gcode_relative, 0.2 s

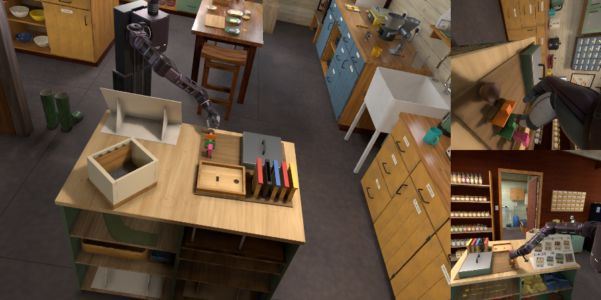R 664 -159 88, 36 -57 -73, 84 54 0, 16, tips 13 19 104, 12 59 106, 5 36 62, -8 34 56, -18 33 50. Base. Camera 1441 -1563 1327, -32 68 -65, 82 55 17

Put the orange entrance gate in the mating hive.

G91 G1 X2.4 Y-4.2 Z-7.2 A0.0 B0.0 C0.0 S15.7
